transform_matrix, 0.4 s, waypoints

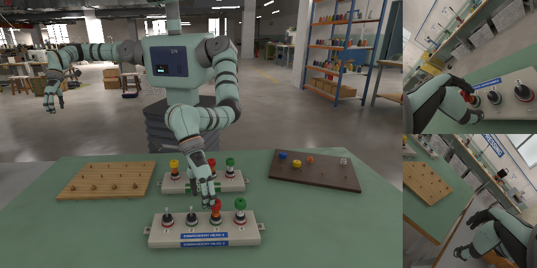R 432 -331 202, 0 -1 -100, 94 34 0, 50, tips 12 8 105, 20 71 106, 5 70 106. L 606 383 84, 1 -1 -100, -54 -84 0, 42, tips 13 -14 104, 20 -65 106, 9 -71 106. Base. Camera 1057 605 457, -84 -40 -37, -41 91 -3
right matrix: -0.344 0.939 -0.002 0.432 0.939 0.344 -0.009 -0.331 -0.007 -0.005 -1.000 0.202; gripper: 0.050; thumb: 0.012 0.008 0.105; index: 0.020 0.071 0.106; middle: 0.005 0.070 0.106
left matrix: 0.844 -0.536 0.006 0.606 -0.536 -0.844 -0.006 0.383 0.009 0.002 -1.000 0.084; gripper: 0.042; thumb: 0.013 -0.014 0.104; index: 0.020 -0.065 0.106; middle: 0.009 -0.071 0.106
base: 0.000 0.000 0.000

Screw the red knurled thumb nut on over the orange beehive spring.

right matrix: -0.344 0.939 0.002 0.428 0.939 0.344 -0.008 -0.331 -0.009 -0.001 -1.000 0.204; gripper: 0.051; middle: 0.005 0.071 0.105
left matrix: 0.874 -0.486 -0.001 0.593 -0.486 -0.874 0.003 0.383 -0.002 -0.002 -1.000 0.101; gripper: 0.034; index: 0.020 -0.064 0.106; middle: 0.004 -0.058 0.103
base: 0.000 0.000 0.001
